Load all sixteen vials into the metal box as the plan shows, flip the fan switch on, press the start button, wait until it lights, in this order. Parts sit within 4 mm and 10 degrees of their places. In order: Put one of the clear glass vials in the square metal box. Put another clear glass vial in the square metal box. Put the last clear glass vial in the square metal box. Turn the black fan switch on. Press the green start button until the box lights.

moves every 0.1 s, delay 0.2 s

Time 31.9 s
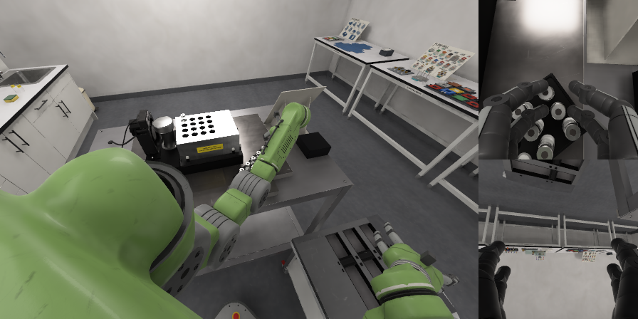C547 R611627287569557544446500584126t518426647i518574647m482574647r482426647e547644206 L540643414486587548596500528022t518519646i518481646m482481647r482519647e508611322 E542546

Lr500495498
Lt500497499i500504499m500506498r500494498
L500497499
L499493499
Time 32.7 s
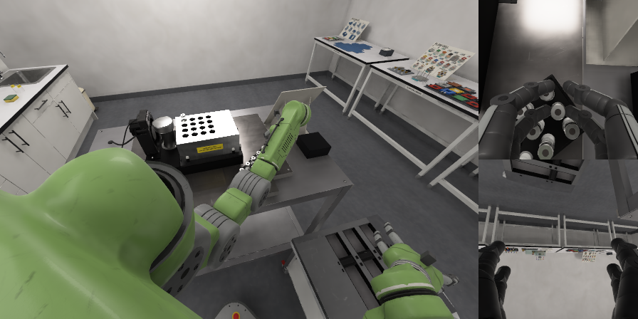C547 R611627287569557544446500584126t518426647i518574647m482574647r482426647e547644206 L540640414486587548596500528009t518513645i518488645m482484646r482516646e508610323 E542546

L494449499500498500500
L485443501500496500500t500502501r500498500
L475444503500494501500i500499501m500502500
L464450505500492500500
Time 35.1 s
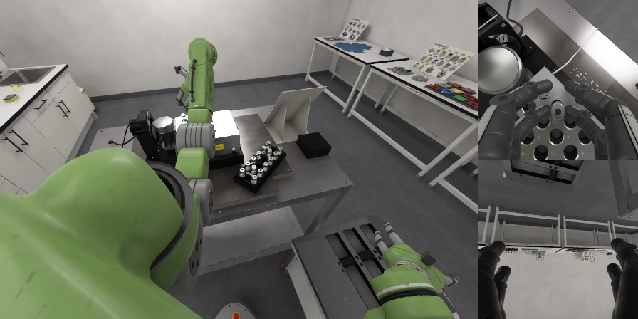C547 R611627286569557544446500584126t518426647i518574647m482574647r482426647e548644206 L444604430457587525551500586014t518515646i518485647m482484647r482516647e472583344 E542546

Lm500507498
hold
hold
L501499497
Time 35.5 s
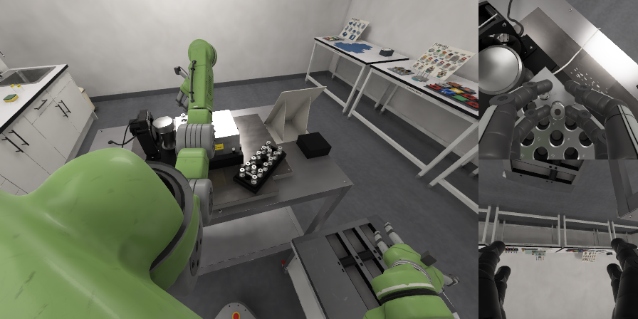C547 R611627286569557544446500584126t518426647i518574647m482574647r482426647e548644206 L444605430457587525550500587014t518515646i518485647m482484647r482515647e472583344 E542546

Lm500508497
hold
Lr500493498
hold
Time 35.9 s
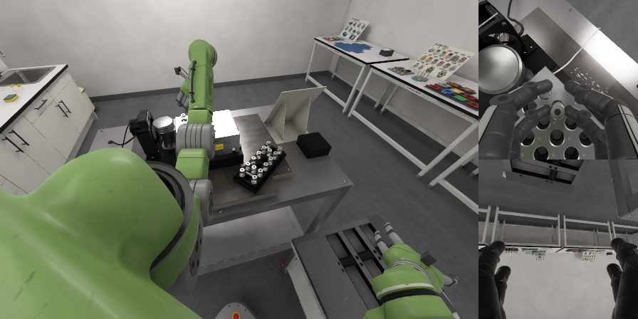C547 R611627286569557544446500584126t518426647i518574647m482574647r482426647e548644206 L444605430457587525550500587014t518515646i518485647m482484647r482515646e472584344 E542546

hold
hold
Lm500508497
L500501498r500492497
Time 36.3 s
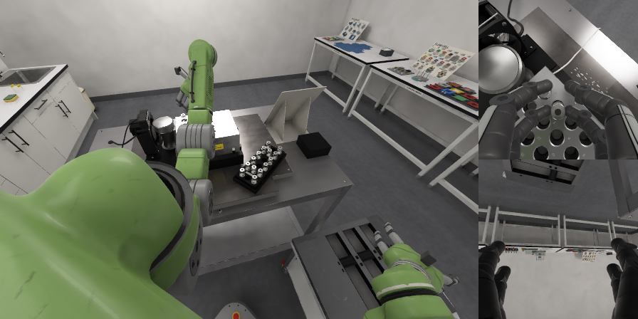C547 R611627286569557544446500584126t518426647i518574647m482574647r482426647e548644206 L444605430457587525550500587014t518515646i518485647m482484647r482516647e472584344 E542546

L500505499
L500509499
L500511499
L500512498r500491497
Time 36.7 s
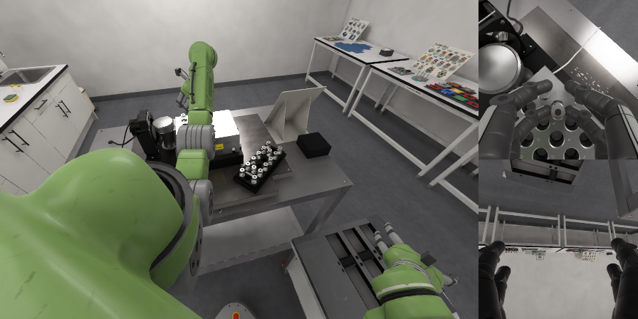C547 R611627287569557544446500584126t518426647i518574647m482574647r482426647e548644206 L444606430457587525550500587014t518515646i518485647m482485646r482516647e472584344 E542546

L500511498
L500508498
Lm500508498
hold
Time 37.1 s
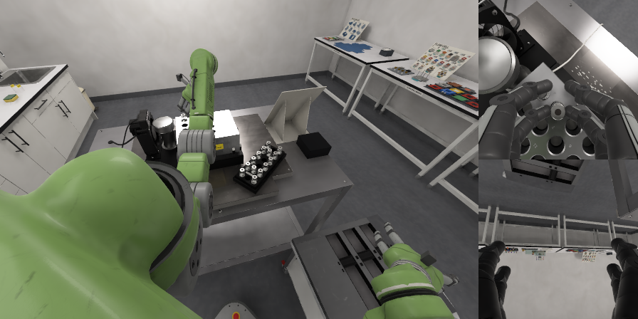C547 R611627286569557544446500584126t518426647i518574647m482574647r482426647e548644206 L444612430457587525550500587014t518515646i518485647m482485646r482516647e472588343 E542546

Lm500509498
Lm500509497r500491497
Lt500506501i500494500m500503498r500497498
L500498498t500507500i500493500m500500497r500499498
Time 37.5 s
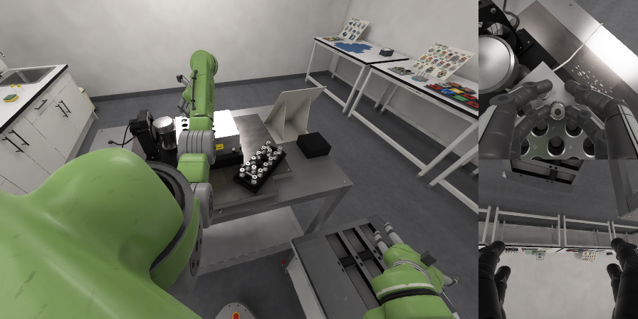C547 R611627287569557544446500584126t518426647i518574647m482574647r482426647e548644206 L444612430457587525550500587014t518515646i518485647m482484647r482516647e472589343 E542546

Lm500499498r500501498
L500497498m500498499r500501499
L500494498m500498499r500502499
L500488497m500498500r500503500
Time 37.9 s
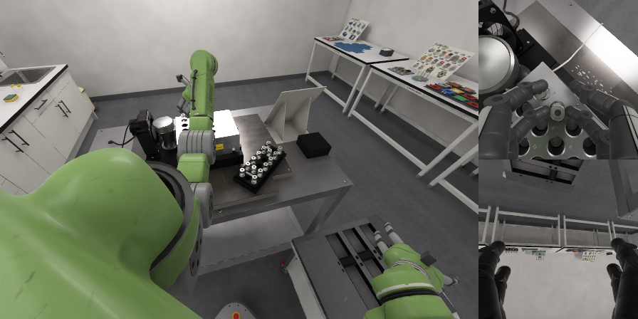C547 R611627287569557544446500584126t518426647i518574647m482574647r482426647e548644206 L444612430457587525550500587026t518521647i518479647m482483645r482517645e472588343 E542546

L504480494500501500500m500497501r500504501
L511472490500503500500m500497502
L524472481500507500500
L539478470500511500500m500498501
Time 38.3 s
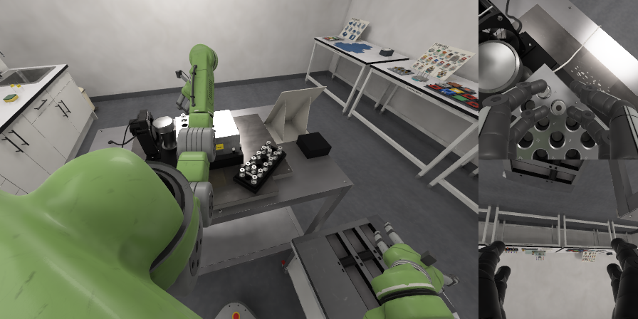C547 R611627286569557544446500584126t518426647i518574647m482574647r482426647e548644206 L445606429457587526551500586027t518522646i518478647m482480646r482520645e472586343 E542546

L549488462500514500500r500501501
L553497459499515500500
L554505459499515500500
L553511460499515500500
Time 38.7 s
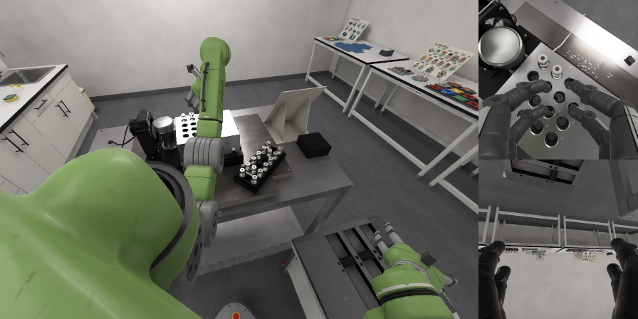C547 R611627286569557544447500585126t518426647i518574647m482574647r482426647e548644206 L462599417462586534565499576028t518522646i518478647m482478647r482522646e478588335 E542546

L553516460498515500500
L552520461498515500500
L551525462499514500500
Re500499500 L549529463499514500500e511529470
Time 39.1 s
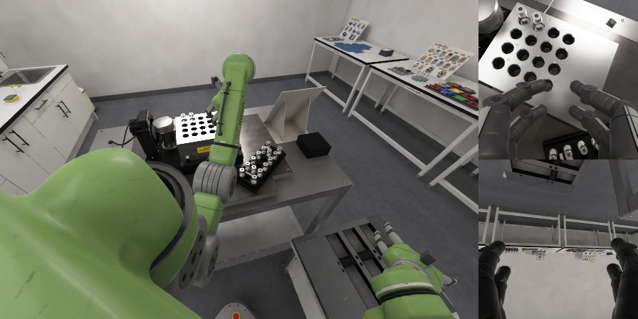C547 R611627287569557544447500585126t518426647i518574647m482574647r482426647e548644207 L484604402470586541580499560028t518522646i518478647m482478647r482522647e486597320 E542546

L547535464498513500500
L543541467498513500500
L536546472499511500500
L527548479499508499500
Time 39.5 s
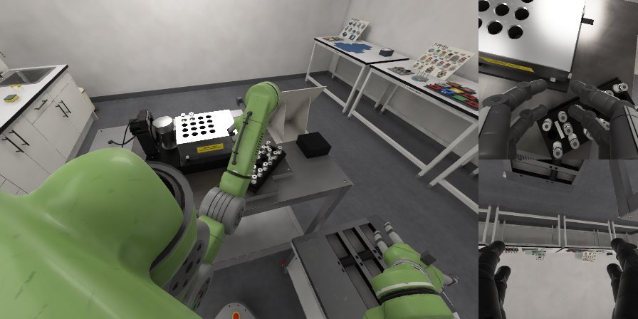C547 R611627287569557544447500584126t518426647i518574647m482574647r482426647e547643207 L505616387478586546590500543028t518522646i518478647m482478647r482522647e490608306 E542546

L516544487499505499500
L507537493
L502528497
L500519498
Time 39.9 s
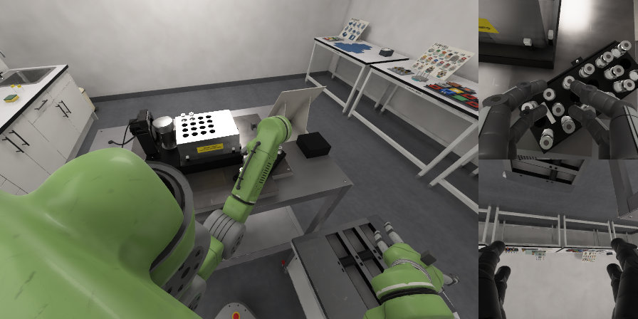C547 R611627287569557544446500584126t518426647i518574647m482574647r482426647e547643207 L515635380483586547594500533028t518522646i518478647m482478647r482522647e490622297 E542546

L500510499
hold
L499500499
hold
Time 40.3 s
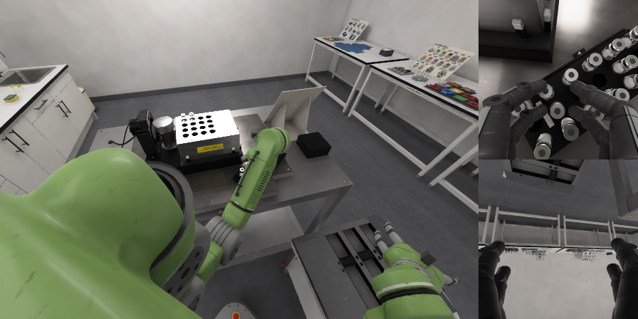C547 R611627287569557544446500584126t518426647i518574647m482574647r482426647e548643207 L515642380483587547594500533028t518522646i518478647m482478647r482522647e489627294 E542546

hold
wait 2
L499499500
hold
hold
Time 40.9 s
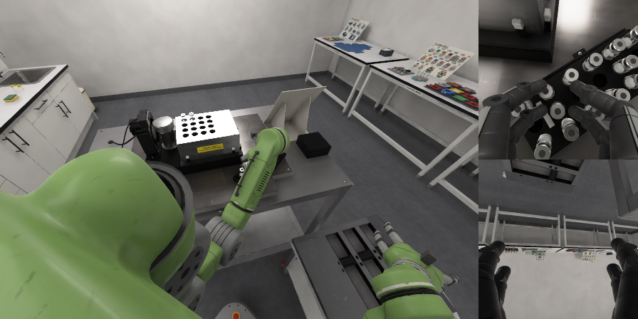C547 R611627287569557544446500584126t518426647i518574647m482574647r482426647e547643207 L515642380483587547594500533028t518522646i518478647m482478647r482522647e489627294 E542546

hold
Lt500496500i500506500m500506500r500494500
hold
Lt500496500r500494500
Lt500499500i500502499m500502499r500498499
Lt500497499i500505498m500506498r500494498
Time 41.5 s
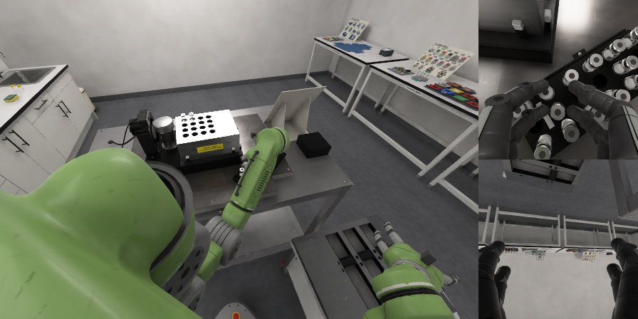C547 R611627287569557544446500584126t518426647i518574647m482574647r482426647e547643207 L515642380483587547594500533021t518519646i518482647m482481647r482518647e489627294 E542546

hold
Lt500497499i500504499
hold
hold
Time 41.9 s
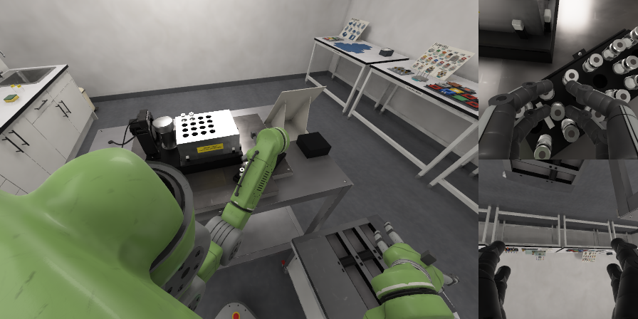C547 R611627287569557544446500584126t518426647i518574647m482574647r482426647e547643207 L515642380483587547594500533013t518516646i518486645m482484646r482516646e489627294 E542546

hold
L499497499
L499491499
L500483498
L500476498
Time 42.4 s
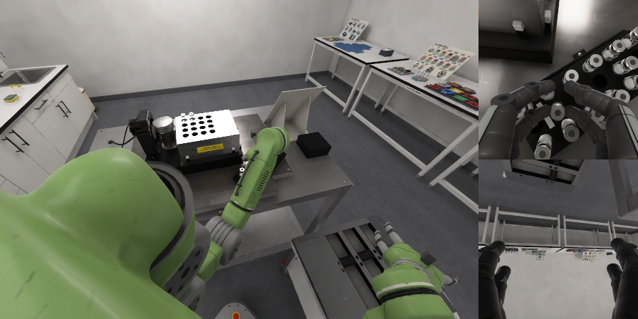C547 R611627287569557544446500584126t518426647i518574647m482574647r482426647e547643207 L515642380483587547594500533010t518514645i518488645m482484646r482516646e489627295 E542546

L498467500
L496456502500499500500
L491448507500497500500
L484446513500494500500
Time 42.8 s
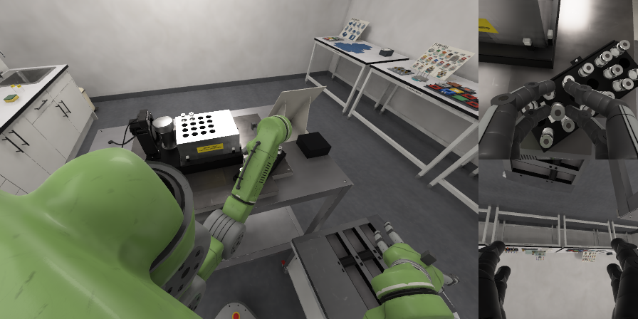C547 R611627287569557544446500584126t518426647i518574647m482574647r482426647e547643207 L514630380483587547594500533010t518514645i518488645m482484646r482516646e490621297 E542546

L476449520500492500500
L468455526500490500500
L462462531500488500500
L459469534501487501500
